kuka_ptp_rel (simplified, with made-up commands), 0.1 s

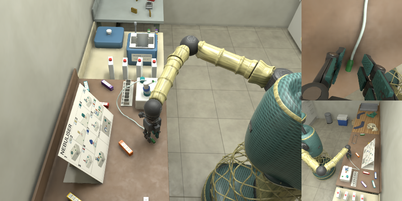R joints 94 24 83 103 93 83 123, 689 66 38, 0 1 -100, -70 -72 -1, 40. Torso joints 558. Base. Camera 574 826 1192, 11 -65 -75, -98 -19 2

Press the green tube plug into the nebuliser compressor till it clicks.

PTP_REL {A1 -0.49, A2 0.01, A3 -0.29, A4 -0.01, A5 -0.54, A6 -0.40, A7 0.02}
SET_torso({t1 0.9})
